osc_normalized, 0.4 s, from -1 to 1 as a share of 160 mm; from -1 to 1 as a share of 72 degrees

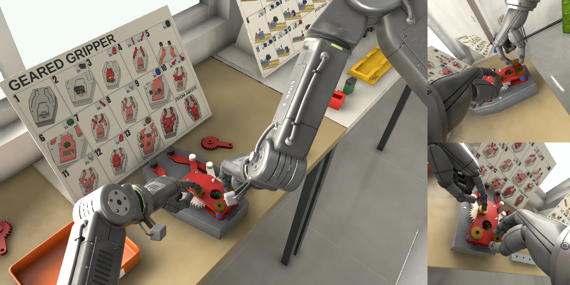R 434 -87 76, -1 0 -100, 90 -44 0, 15, tips 14 25 104, 19 52 105, 5 54 105, -8 34 53, -17 33 48. L 495 3 65, -21 -26 -94, -20 95 -22, 0, tips 27 -65 79, 24 -93 102, 4 -33 53, -8 -32 49, -19 -32 46. Base. Camera 200 315 701, 40 -57 -72, -81 -59 1

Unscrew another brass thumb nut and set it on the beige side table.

[-0.005, -0.003, -0.007, 0.002, 0.003, 0.680, 0.99, -0.008, -0.001, -0.002, 0.004, 0.008, 0.000, 0.000, 0.000, 0.000, 0.000, 0.000, -0.009, -0.002, 0.000, -0.014, 0.001, -0.004, 0.000, 0.000, 0.000, 0.000, 1.00, 0.000, 0.000, 0.000, 0.006, 0.007, 0.003, 0.000, 0.000, 0.000, 0.000, 0.000, 0.000, 0.000, 0.000, 0.000, 0.000, 0.000, 0.000]
